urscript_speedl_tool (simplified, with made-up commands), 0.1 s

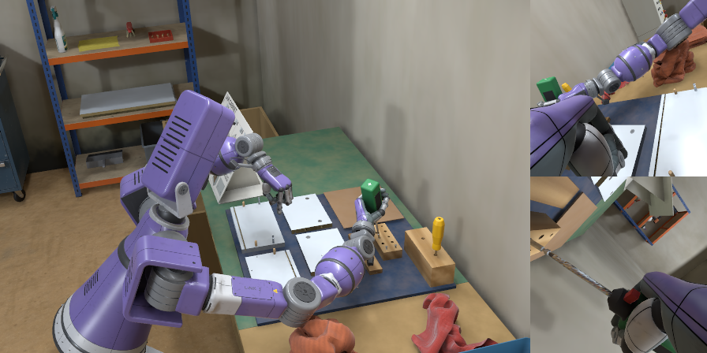R 300 961 1536, 83 -25 50, -54 -10 84, 0, tips 15 45 119, 21 57 120, 4 48 121, -12 54 120. L -20 997 1558, 7 98 -17, -75 16 64, 0, tips 21 -44 80, 17 -48 125, 6 -44 74, -10 -40 66. Base. Camera 1999, -3 49 87, 100 6 0

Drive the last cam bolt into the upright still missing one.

right: speedl(in_tool([0.014, 0.017, 0.045, 0.03, 0.26, -0.05]), a=5)
right: rq_move(255)
right: set_thumb([0.000, 0.000, 0.000])
right: set_index([0.000, 0.000, 0.000])
right: set_middle([0.000, 0.000, 0.000])
right: set_ring([0.000, 0.000, 0.000])
left: speedl(in_tool([0.000, 0.000, 0.000, 0.00, 0.00, 0.00]), a=5)
left: rq_move(255)
left: set_thumb([0.000, 0.000, 0.000])
left: set_index([0.000, 0.000, 0.000])
left: set_middle([0.000, 0.000, 0.000])
left: set_ring([0.000, 0.000, 0.000])
set_base([0.000, 0.000, 0.00])
